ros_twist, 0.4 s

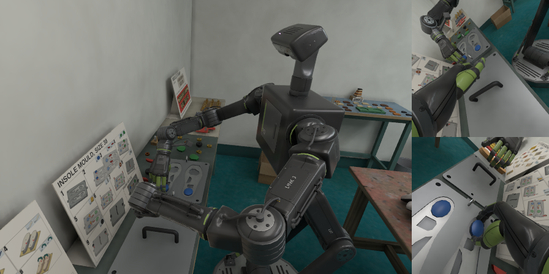R 479 -87 35, 0 0 -100, 22 97 0, 42, tips 15 17 125, 24 73 126, 6 73 126, -9 41 62, -21 39 56. L 463 185 83, 0 0 -100, 21 98 0, 0, tips 65 -95 79, 23 -80 105, 5 -84 111, -13 -78 106, -31 -68 91. Base. Camera 417 799 699, -10 -89 -44, -99 9 5

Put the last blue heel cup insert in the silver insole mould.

right_twist: {linear: {x: -0.002, y: -0.001, z: 0.004}, angular: {x: 0.00, y: 0.00, z: 0.00}}
right_gripper: {position: 0.027}
right_thumb: {thumb_x: 0.000, thumb_y: 0.000, thumb_z: 0.000}
right_index: {index_x: 0.000, index_y: 0.000, index_z: 0.000}
right_middle: {middle_x: 0.000, middle_y: 0.000, middle_z: 0.000}
right_ring: {ring_x: 0.000, ring_y: 0.000, ring_z: 0.000}
right_little: {little_x: 0.000, little_y: 0.000, little_z: 0.000}
left_twist: {linear: {x: 0.000, y: 0.000, z: 0.000}, angular: {x: 0.00, y: 0.00, z: 0.00}}
left_gripper: {position: 0.000}
left_thumb: {thumb_x: 0.000, thumb_y: 0.000, thumb_z: 0.000}
left_index: {index_x: 0.000, index_y: 0.000, index_z: 0.000}
left_middle: {middle_x: 0.000, middle_y: 0.000, middle_z: 0.000}
left_ring: {ring_x: 0.000, ring_y: 0.000, ring_z: 0.000}
left_little: {little_x: 0.000, little_y: 0.000, little_z: 0.000}
cmd_vel: {linear: {x: 0.000, y: 0.000}, angular: {z: 0.000}}
